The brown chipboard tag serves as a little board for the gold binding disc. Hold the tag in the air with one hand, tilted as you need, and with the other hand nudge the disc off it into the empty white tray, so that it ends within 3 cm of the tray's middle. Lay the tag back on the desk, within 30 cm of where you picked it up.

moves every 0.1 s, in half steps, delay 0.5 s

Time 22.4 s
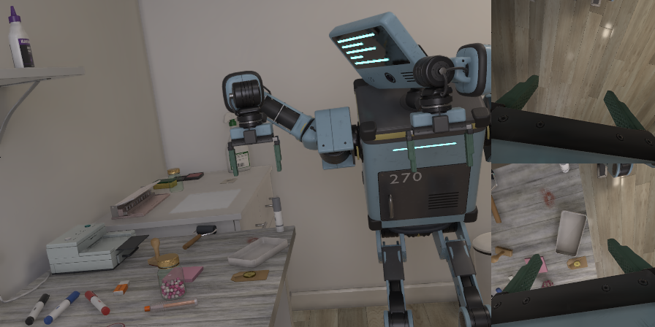C509 R503565611499600500598501482110e502514688 L608567549501600500598500483110e682523564

hold
R498504496500496500500 L493504505503496503500
R495510489500488500495 L485510511509492505495
R490520476500476500500 L469522524518484512500
R485530465500466500496 L450532536528476521496
R483538455500456500500 L439540546534470524500
R482542453500452500496 L433542548535466526495e498550481
R480542454498452501500 L433542548537464526500e504550483
R480540454498452501495 L433540548538466527496e504554483
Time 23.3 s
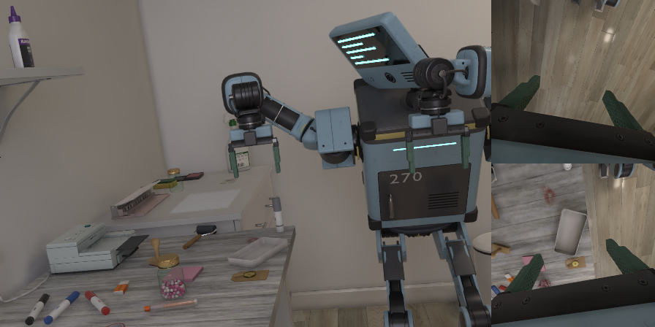C509 R502566609499600500599501489105e501514687 L606569551497600505599503487105e682524563

R480540452500452500500e480522454 L431540547538466527500
R480542452500452500496e485516454 L432540544538464527496
R480542452498452501500 L432538544538464527500
R480542454497452499496 L434538543538466527496
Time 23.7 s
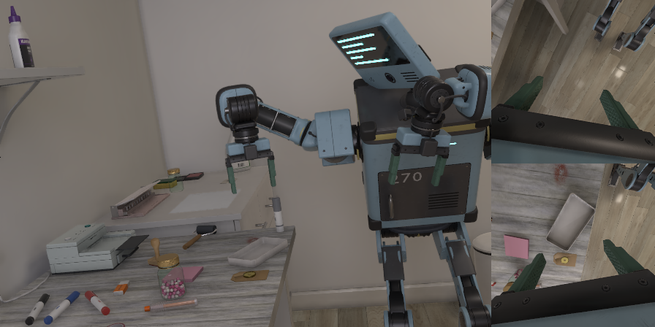C509 R498575600500600501598500522097e494521678 L592577561476593527597521514096e681534559

R480540454500452500500 L434538543536466528500
R480540454500452500496 L435538541536464528496
R480540454498452501500 L434536539536464528500
R479540455498452501496 L434536539536466528495
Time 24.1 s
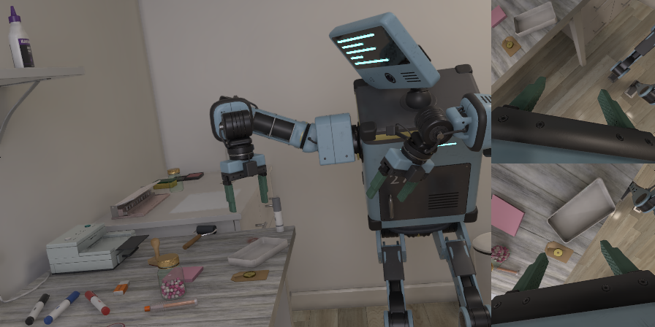C509 R494584589500600500583500556088e489526668 L577586571449576541583531546088e681546556

R478546453498452501500 L434538539538466527500e468540507
R480552454498454501500 L436538538538464527497
R485558465500464500500 L440536537535466526500
R491564478500476500500 L446532532533470525500
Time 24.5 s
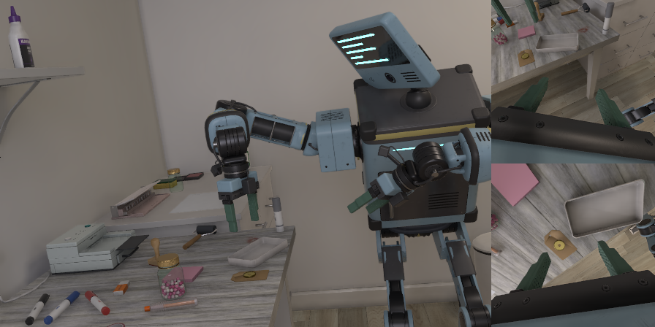C509 R489593579500600501557499582080e488529657 L563594581425551542561528574080e681562555

R495556489497488499500 L459526522524474520500
R498538496 L473520514514482512500
R501520502 L486510508507490506500
hold
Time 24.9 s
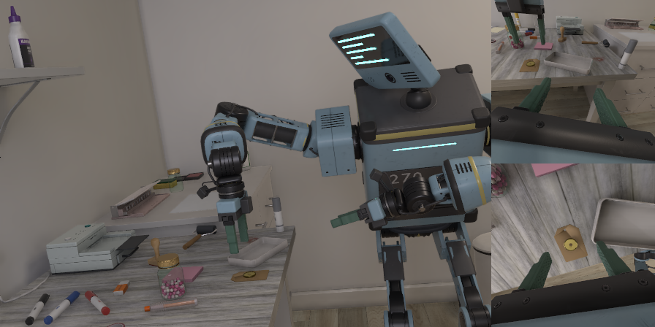C509 R485604569500600500525500597076e488530645 L548602589408523531534513593072e673570556

L500500500
hold
R500500500500500500493
R500506500
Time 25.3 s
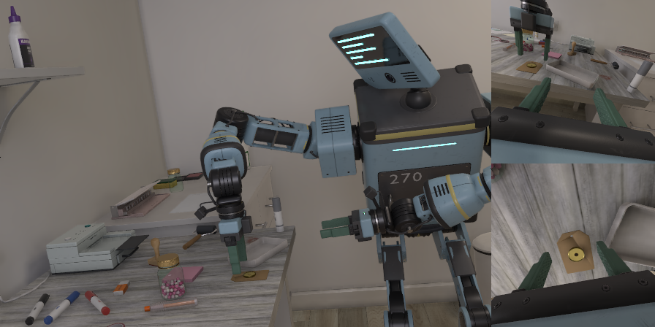C509 R484615566500600500517500599076e488534640 L540607594402508517517501598072e662574560

R500512500
R501518502
R503524501501498502500
R503522501
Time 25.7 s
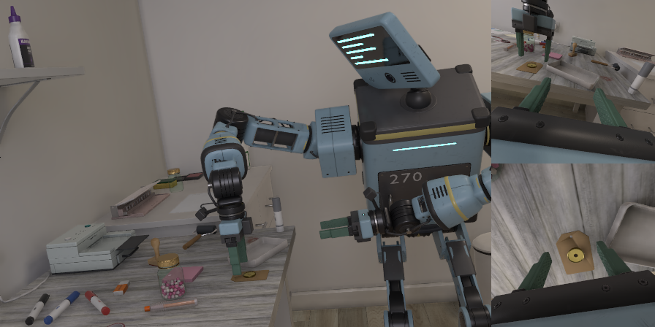C509 R484615567500600499517500599075e488534640 L540607594402507517517501599072e661575560

R502516499
R500512500
R500510500
R500512500
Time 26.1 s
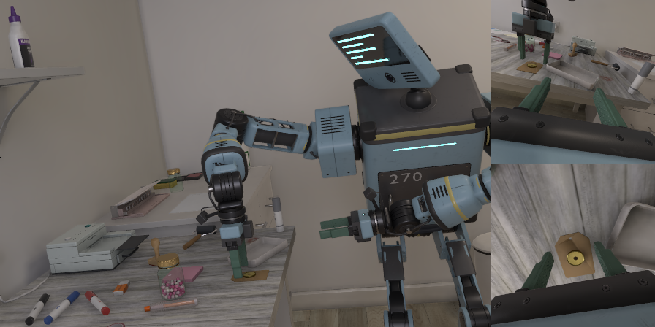C509 R484618567500600500517500599069e488535640 L540607594402507517517501599072e661575560

L499502498502500499500
hold
hold
R500512500499500498495
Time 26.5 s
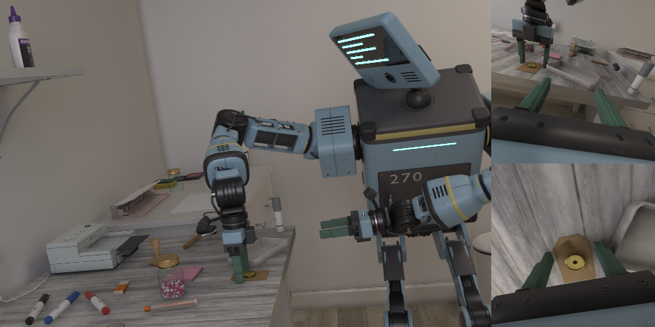C509 R485621567499600500516500599069e488536638 L540607594402507517517501599072e661575560

R500510500
R498508501502500499500
R498508501502500499495
hold
R500508504500500500495
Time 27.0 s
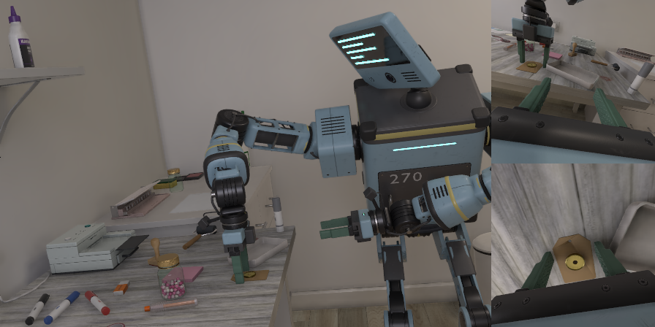C509 R485621567499600500516500599069e488536638 L540607594402507517517500599072e661575560

L498500501
R500508504502500499495
hold
R499508503502500499504
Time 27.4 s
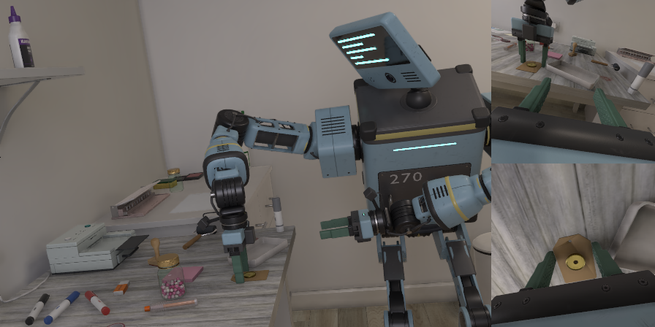C509 R485621566500600500516500599061e488536638 L540607594402507517517500599072e661575560

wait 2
R500496504 L496502500
R500482504 L492504501
R505456507e503480516 L488506503
R513442514 L484506504
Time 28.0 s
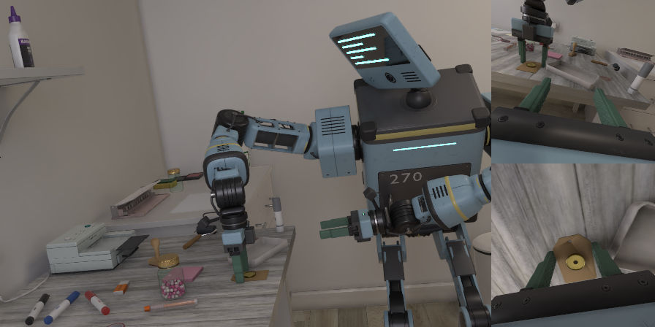C509 R485621566500600500516500599060e488536638 L540607594402507517517500599072e661575560

R528460536 L480508504
R544490557 L479510502
R551506568 L479510502
R552508567 L480508504
R552508565499500498500 L480508504
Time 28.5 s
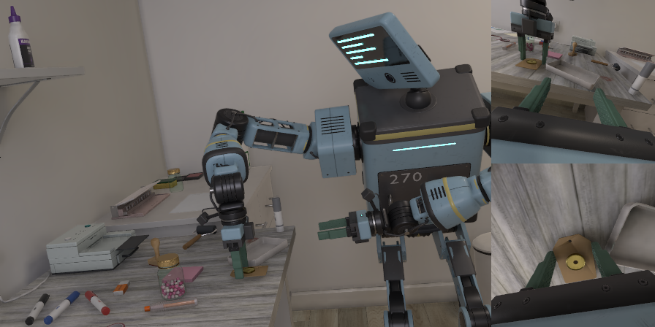C509 R485617568500600501516499599060e488534640 L538608594402507517517500599072e660576561

R548506562e491536556 L480508504
R547506558e499510548 L482508503
R543506555 L484508503
R532506545 L487506501
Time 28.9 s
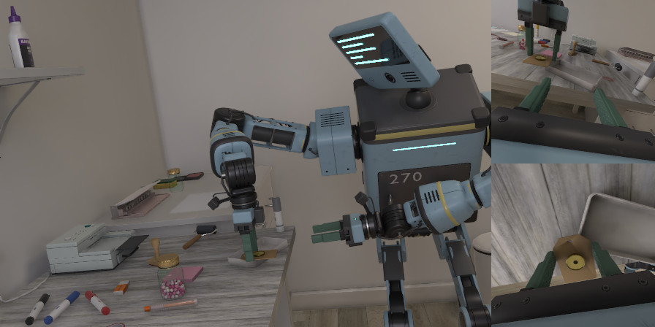C509 R493612578499600500516500599060e485535652 L534610595402507517517500599072e656579563

R520504531 L492504501
R511502515 L496502500
hold
hold
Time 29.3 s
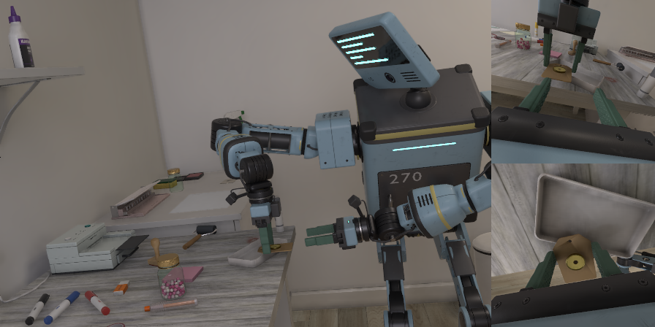C509 R504614592500600500517500599060e483542665 L530611596402507517517500599072e653582565

hold
hold
L497504503
L492508508
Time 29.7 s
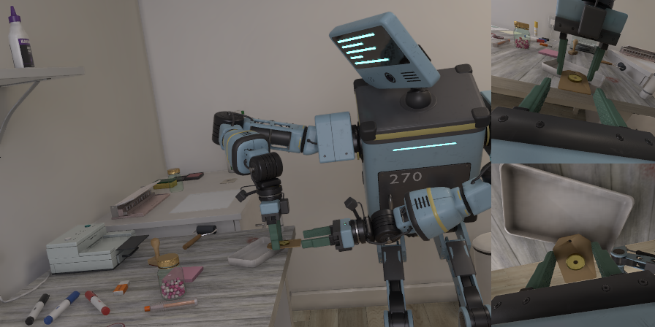C509 R509614599500600500517500599060e485538669 L528612596402507517517500599072e651584566

L487508510
L484506509
L484504504
L488502503
hold
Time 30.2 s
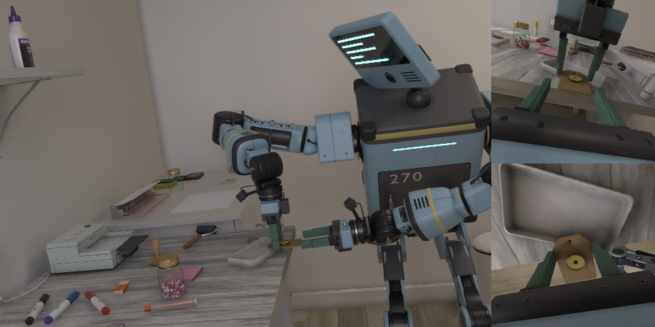C509 R509614599500600500517500599060e485538669 L527613597402507517517500599072e651584567

hold
L500500500500500500482
hold
hold
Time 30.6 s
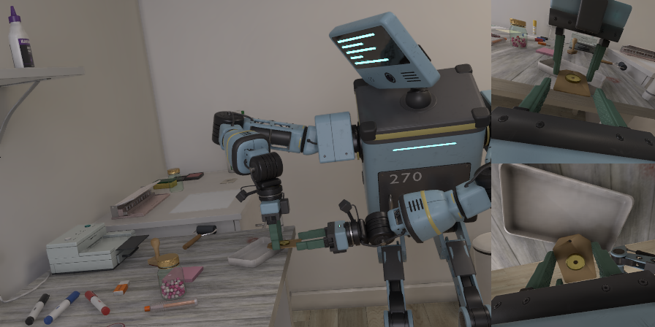C509 R509614599500600500517500599060e485538669 L524614598402507517517500599072e648586569

hold
hold
hold
R500500500500500500510 L500500500500500500490
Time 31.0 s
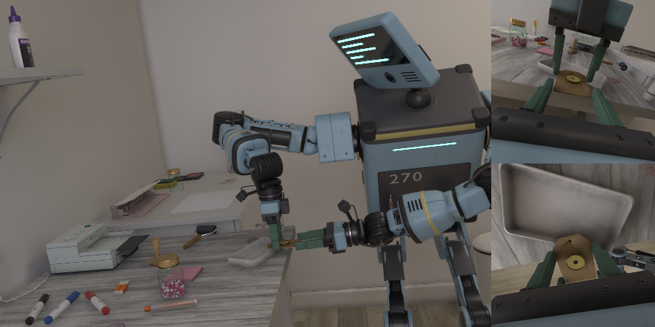C509 R509614599500600500517500599060e485538669 L523614598402507517517500599061e648586569

R500500500500500500509
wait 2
R500496500
R500488500
R504482498
R510482498
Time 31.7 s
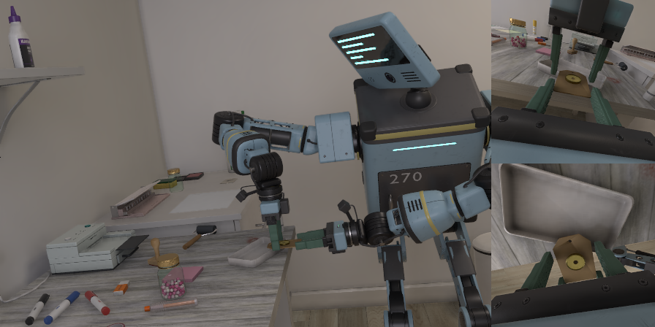C509 R509614599500600500517500599070e485538669 L523614598402507517517500599060e648586569

R521486498500500500460
R531492496500500500460
R534498494500500500460
R537500495500500500460
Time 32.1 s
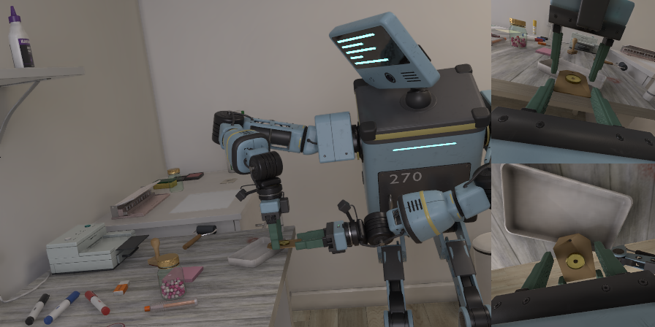C509 R509613599500600500517500599069e485537670 L523614598402507517517500599060e648586569

R533500495500502500462
R524500496
R514500498
R506500499
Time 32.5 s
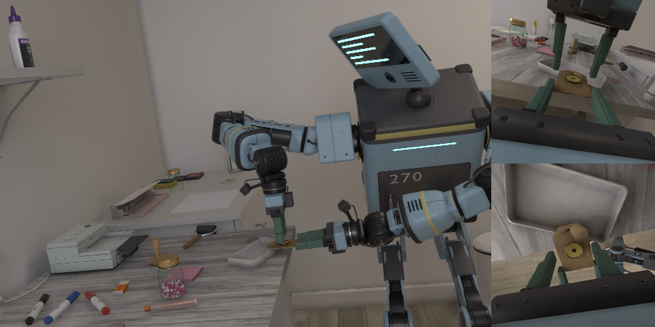C509 R513610599500600500517500599053e485538668 L523614598402507517517500599060e648586569

hold
hold
R500508500
R499514498
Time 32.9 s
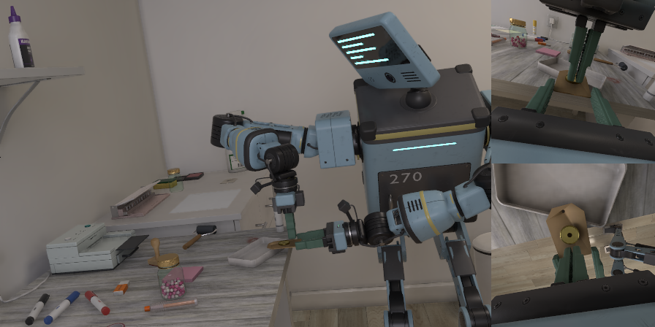C509 R520610597500600500517500598000e484539664 L523614598402507517517500599060e648586569

R494514501
R486512502500498500500
R479506502
R477502501
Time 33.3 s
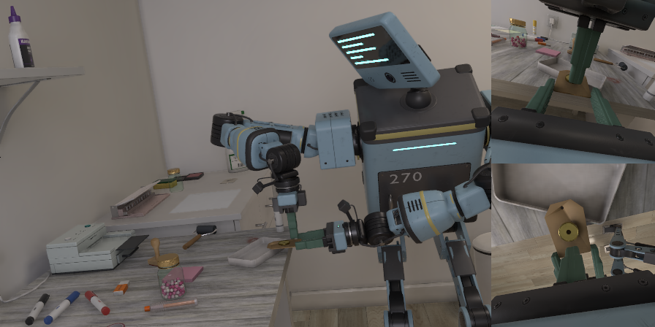C509 R521610597500600500517500598000e484538663 L523614598402507517517500599060e648586569

R477500501e498512516
R477500503e499506518
R476500504e503492516
R476500504e504486514
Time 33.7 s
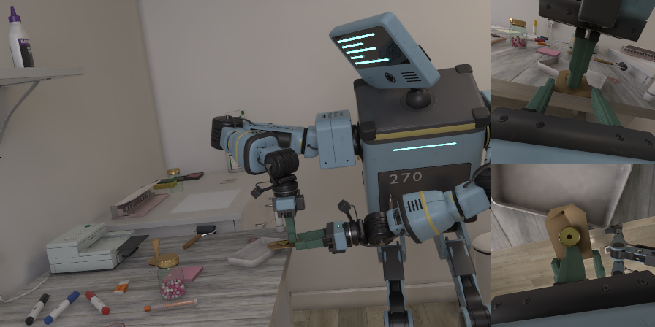C509 R519613598500600500516500599000e484541664 L523614598402507517517500599060e648586569

R477500503500500500500e505486511
R477500503e505486511
R476500504
R476500504
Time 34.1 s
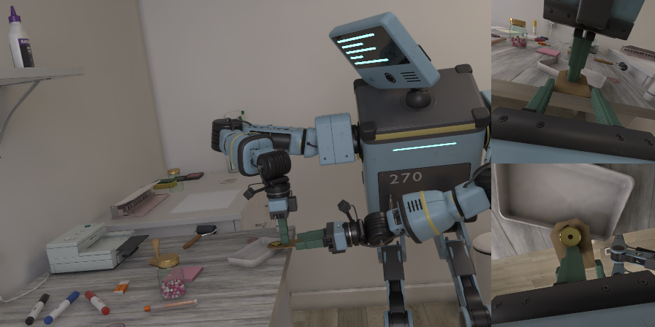C509 R514613598500600500517500599000e483543667 L523614598402507517517500599060e648586569

R476500504
R476500504
R476500504
R477500503
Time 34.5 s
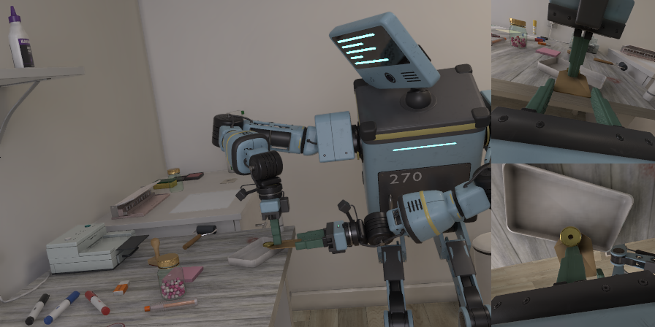C509 R508613599500600500517500599000e484540670 L523614598402507517517500599060e648586569

R482500503
R487500501
R494500501
hold
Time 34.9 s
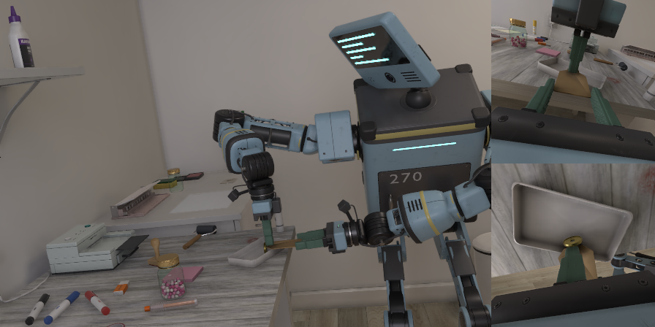C509 R503613600500600500517500599000e486537672 L523614598402507517517500599060e648586569

hold
hold
R506500499500500500540
R513498499500500500540
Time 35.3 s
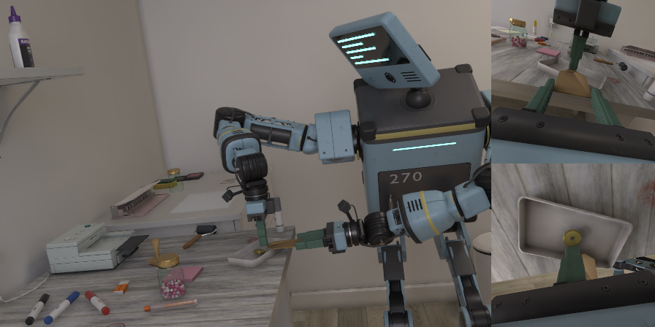C509 R499613600500600500517500599000e486535673 L523614598402507517517500599060e648586569

R521496498500500500540
R527496497500500500540
R529496496500500500540
R527496497500500500528
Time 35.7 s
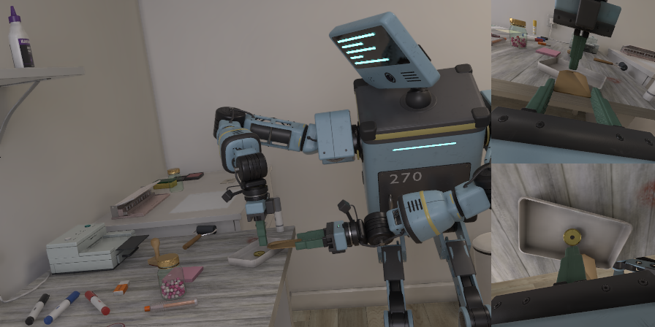C509 R499613601500600500517500599000e486535673 L523614598402507517517500599060e648586569

R523496497
R516498497
R509506501
R504512500
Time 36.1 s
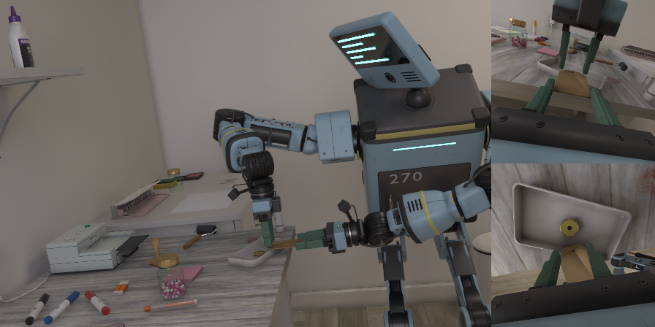C509 R504613600500600500517500599051e486536672 L523614598402507517517500599060e648586569

R502512499
R499510498
hold
R500502500
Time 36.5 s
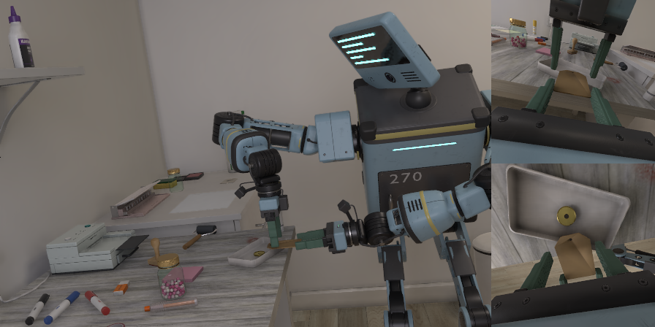C509 R509612599500600500517500599072e485538670 L523614598402507517517500599060e648586569

R500500500500500500494
hold
R500500500500500500494
hold
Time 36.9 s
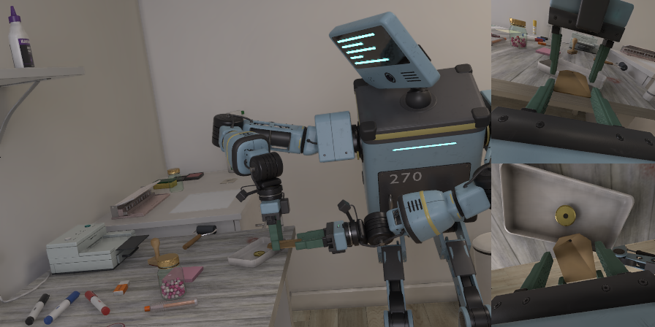C509 R509615599500600500517500599072e484540670 L523614598402507517517500599060e648586569

R500500500500500500494
hold
R500500500500500500494
hold
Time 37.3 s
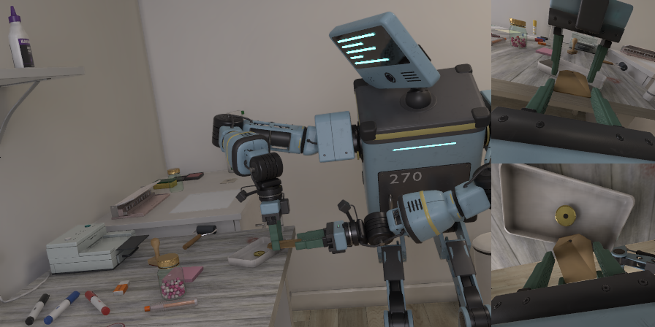C509 R509615599500600500517500599061e484540670 L523614598402507517517500599060e648586569

hold
L500500500500500500523
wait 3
R496494500 L508500499
R488484498 L523498497e516492487
R478480485 L540494492e531482476
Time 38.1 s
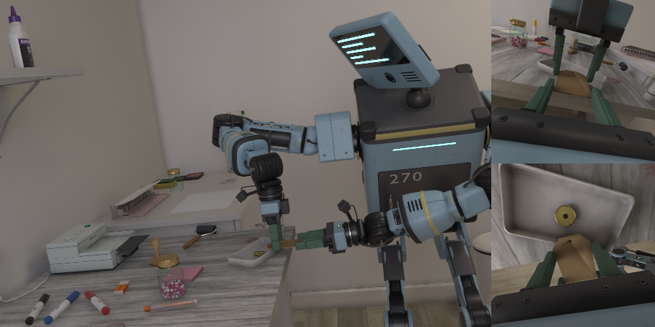C509 R509615599500600500517500599060e484540670 L523614598402507516517500599068e648586569

R468486461 L558488488e548474469
R460492447e485544465 L567482484e556472468
R461498449e496500460 L557480486e551474472
R465500454e509454455 L550478490e543476477
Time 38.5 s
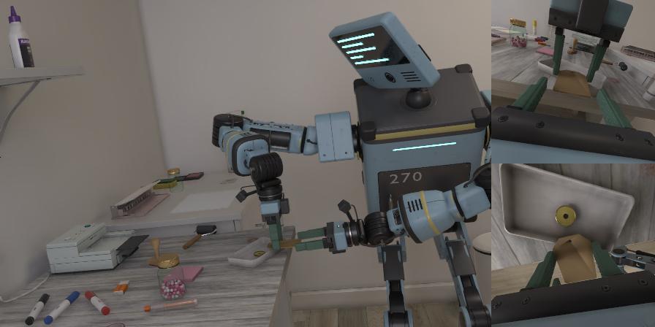C509 R508614599500600500517500599060e485539670 L524614598402507517517500599083e648586569

R468500451499500503500e513446449 L544478490e540476481
R459500439e513458440 L537480489e535480485
R450502428e515468428 L527486493e528486490
R449506426 L516490496e516492496
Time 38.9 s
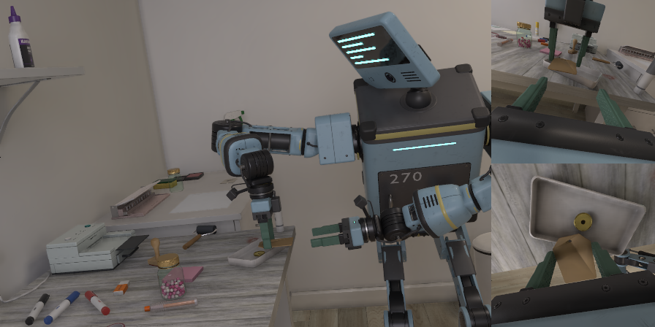C509 R502611592501600500517500599060e483545666 L536612596402507516516500599083e658580563

R452512429 Le504496498
R466530451 L500500500
R485546480
R495540498
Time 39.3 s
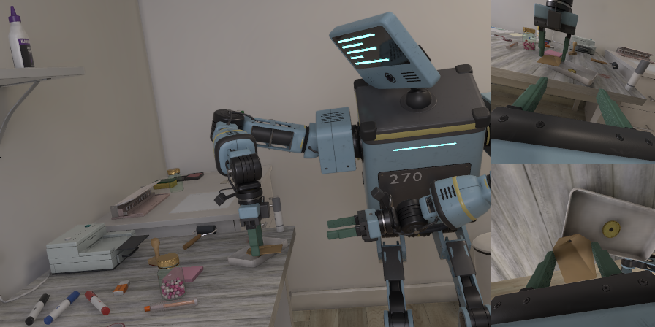C509 R494611580500600501516500599060e485535654 L546607593402507516516500599083e666575558

R499526503
R500514500
hold
hold
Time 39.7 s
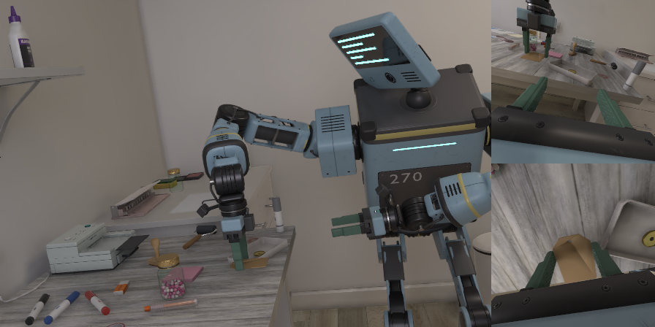C509 R485614566500600501516500599060e489533639 L548606593402507516516500599083e668574558

R501500502500500500511
hold
hold
hold
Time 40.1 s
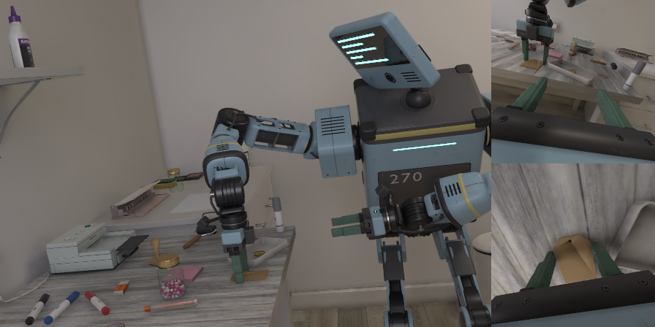C509 R485621565500600500516500599060e488535637 L548606593402507516517500599083e668574558

R500498500
R500490500
R500478500500500500505
R500454500
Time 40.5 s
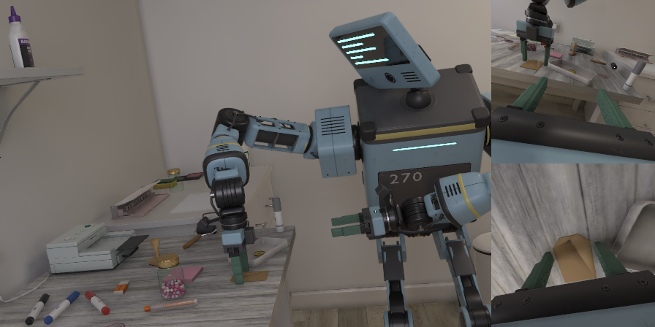C509 R485621566500600500516500599071e488535637 L547606593402507516517500599083e668574558

R500432500500500500512
R500426500
R500428500500500500504
R499444498
R498466501
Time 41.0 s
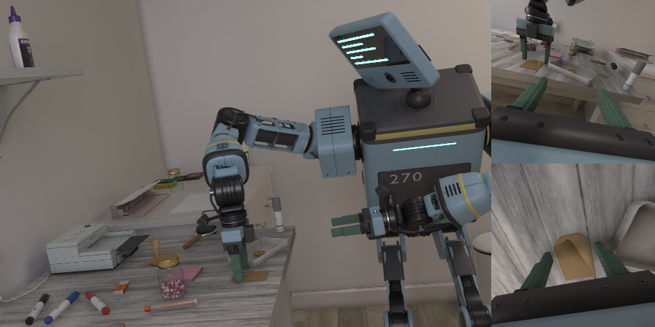C509 R485619566500600500516500599075e488534638 L547606593402507517517500599083e668574558

R500484500
hold
R500500500
hold
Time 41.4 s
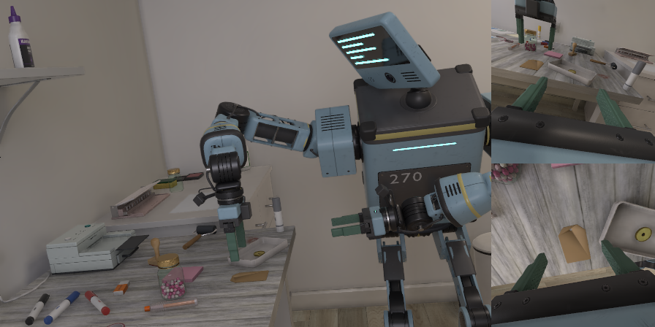C509 R485603566500600500516500599091e489530641 L547606593402507517517500599083e668574558

hold
hold
hold
hold
